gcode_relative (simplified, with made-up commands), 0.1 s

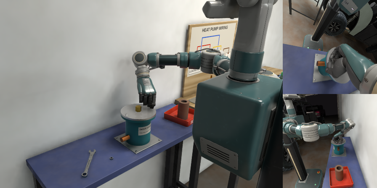R 505 -136 927, 0 0 -100, -89 45 0, 3, tips 17 34 106, 18 59 108, 6 43 74, -10 40 66, -21 40 59. Camera -198 606 1407, 66 -65 -38, -69 -72 2

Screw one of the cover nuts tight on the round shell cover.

G91 G1 X0.0 Y0.0 Z0.0 A0.0 B0.0 C0.0 S0.0
M100 (thumb) 0.4 3.6 -2.6
M100 (index) 1.0 -3.1 -1.9
M100 (middle) 0.4 -0.3 -3.0
M100 (ring) 0.0 0.4 -2.8
M100 (little) -0.3 0.0 -2.0
